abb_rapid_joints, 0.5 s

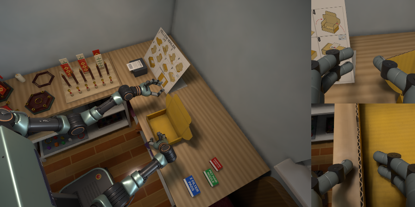R joints 39 -8 46 35 -75 10, 639 -11 27, 13 65 -75, 98 -20 0, 32, tips 0 -24 145, 12 22 147, -12 29 146. L joints 34 -1 72 11 -34 69, 808 198 216, 94 -13 -31, -18 -97 -14, 28, tips 0 23 146, 12 -22 146, -12 -22 146. Torso joints 737. Base. Camera 406 -283 1082, 31 40 -86, 83 -56 4
T_ROB_R: MoveAbsJ [39.3,-7.6,45.9,34.9,-75.4,9.9], vmax, fine, tool0;
T_ROB_R: g_MoveTo 32.2;
T_ROB_R: Set_thumb [0.0,-23.6,145.0];
T_ROB_R: Set_index [11.5,22.5,146.6];
T_ROB_R: Set_middle [-11.5,29.1,146.2];
T_ROB_L: MoveAbsJ [33.6,-1.3,71.8,11.3,-34.3,69.2], vmax, fine, tool0;
T_ROB_L: g_MoveTo 28.0;
T_ROB_L: Set_thumb [0.0,23.3,145.8];
T_ROB_L: Set_index [11.5,-21.6,146.4];
T_ROB_L: Set_middle [-11.5,-22.0,146.5];
Set_torso [737.3];
Set_base [0.0,0.0,0.0];

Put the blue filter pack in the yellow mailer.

T_ROB_R: MoveAbsJ [34.4,-3.6,64.2,37.1,-87.8,15.7], vmax, fine, tool0;
T_ROB_R: g_MoveTo 29.9;
T_ROB_R: Set_thumb [0.0,-24.6,144.9];
T_ROB_R: Set_index [11.5,22.9,146.9];
T_ROB_R: Set_middle [-11.5,23.1,146.2];
T_ROB_L: MoveAbsJ [33.6,-1.3,71.8,11.3,-34.2,69.2], vmax, fine, tool0;
T_ROB_L: g_MoveTo 27.7;
T_ROB_L: Set_thumb [0.0,22.8,145.3];
T_ROB_L: Set_index [11.5,-21.6,146.3];
T_ROB_L: Set_middle [-11.5,-21.4,146.6];
